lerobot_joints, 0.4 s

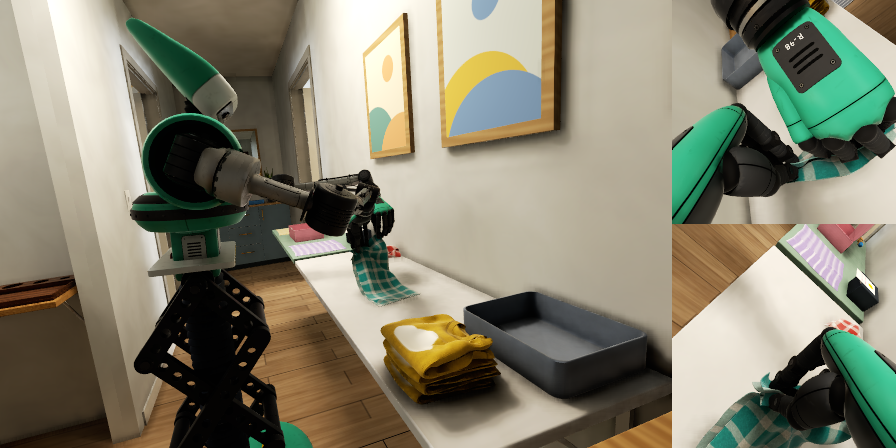R joints 66 15 -73 79 84 -63 -38, 462 98 137, 1 -1 -100, -4 100 -1, 0, tips 15 36 124, 21 51 126, 8 51 126, -13 47 122, -28 49 109. L joints 69 33 -65 68 99 -73 -60, 556 109 172, 1 0 -100, -6 100 0, 0, tips 16 -42 125, 22 -53 126, 4 -48 125, -12 -47 122, -27 -49 110. Torso joints 329. Base. Camera 102 -948 408, 27 95 -16, 95 -29 -9
{"right_j1.pos": 65.6, "right_j2.pos": 15.2, "right_j3.pos": -72.8, "right_j4.pos": 78.5, "right_j5.pos": 83.8, "right_j6.pos": -63.4, "right_j7.pos": -38.2, "right_grip.pos": 0, "right_thumb_x.pos": 14.8, "right_thumb_y.pos": 36.4, "right_thumb_z.pos": 124.4, "right_index_x.pos": 21.1, "right_index_y.pos": 50.8, "right_index_z.pos": 125.8, "right_middle_x.pos": 8.5, "right_middle_y.pos": 51.0, "right_middle_z.pos": 126.5, "right_ring_x.pos": -12.6, "right_ring_y.pos": 46.7, "right_ring_z.pos": 121.7, "right_little_x.pos": -27.6, "right_little_y.pos": 48.7, "right_little_z.pos": 109.2, "left_j1.pos": 69.4, "left_j2.pos": 33.0, "left_j3.pos": -65.2, "left_j4.pos": 68.5, "left_j5.pos": 99.0, "left_j6.pos": -72.8, "left_j7.pos": -60.2, "left_grip.pos": 0, "left_thumb_x.pos": 15.9, "left_thumb_y.pos": -42.3, "left_thumb_z.pos": 124.8, "left_index_x.pos": 21.8, "left_index_y.pos": -52.9, "left_index_z.pos": 126.4, "left_middle_x.pos": 4.5, "left_middle_y.pos": -48.3, "left_middle_z.pos": 125.3, "left_ring_x.pos": -12.3, "left_ring_y.pos": -46.7, "left_ring_z.pos": 121.7, "left_little_x.pos": -27.1, "left_little_y.pos": -48.8, "left_little_z.pos": 109.6, "t1.pos": 329.0, "forward.pos": 0.0, "left.pos": 0.0, "turn_left.pos": 0.0}

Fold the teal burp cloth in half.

{"right_j1.pos": 68.7, "right_j2.pos": 15.5, "right_j3.pos": -70.7, "right_j4.pos": 80.8, "right_j5.pos": 85.0, "right_j6.pos": -67.0, "right_j7.pos": -35.2, "right_grip.pos": 0, "right_thumb_x.pos": 20.1, "right_thumb_y.pos": 75.5, "right_thumb_z.pos": 103.1, "right_index_x.pos": 18.8, "right_index_y.pos": 28.3, "right_index_z.pos": 114.9, "right_middle_x.pos": 5.0, "right_middle_y.pos": 38.5, "right_middle_z.pos": 119.4, "right_ring_x.pos": -12.7, "right_ring_y.pos": 47.6, "right_ring_z.pos": 121.7, "right_little_x.pos": -27.5, "right_little_y.pos": 49.4, "right_little_z.pos": 109.2, "left_j1.pos": 72.0, "left_j2.pos": 33.6, "left_j3.pos": -63.8, "left_j4.pos": 70.6, "left_j5.pos": 99.3, "left_j6.pos": -75.9, "left_j7.pos": -56.9, "left_grip.pos": 0, "left_thumb_x.pos": 20.6, "left_thumb_y.pos": -80.8, "left_thumb_z.pos": 102.6, "left_index_x.pos": 18.6, "left_index_y.pos": -28.0, "left_index_z.pos": 114.3, "left_middle_x.pos": 5.0, "left_middle_y.pos": -37.0, "left_middle_z.pos": 118.9, "left_ring_x.pos": -12.3, "left_ring_y.pos": -47.5, "left_ring_z.pos": 121.7, "left_little_x.pos": -27.5, "left_little_y.pos": -49.2, "left_little_z.pos": 109.6, "t1.pos": 329.0, "forward.pos": 0.0, "left.pos": -0.1, "turn_left.pos": 0.0}
